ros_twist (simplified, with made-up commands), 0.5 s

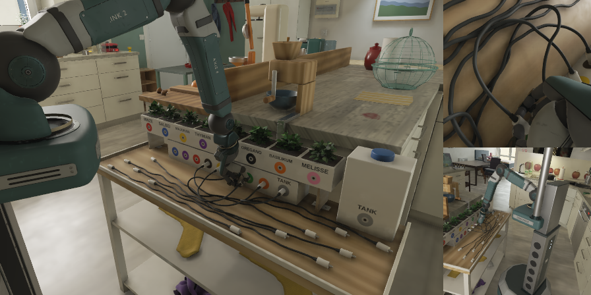R 562 120 31, 52 -46 -72, -19 76 -62, 0, tips 13 37 104, 19 59 108, 6 45 63. Base. Camera 143 -571 504, 40 83 -39, 90 -44 -1

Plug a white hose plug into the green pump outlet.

twist: {linear: {x: 0.000, y: 0.001, z: 0.000}, angular: {x: -0.01, y: 0.00, z: 0.00}}
gripper: {position: 0.000}
thumb: {thumb_x: 0.000, thumb_y: 0.000, thumb_z: 0.000}
index: {index_x: 0.000, index_y: 0.000, index_z: 0.000}
middle: {middle_x: 0.000, middle_y: 0.000, middle_z: 0.000}
cmd_vel: {linear: {x: 0.000, y: 0.000}, angular: {z: 0.000}}
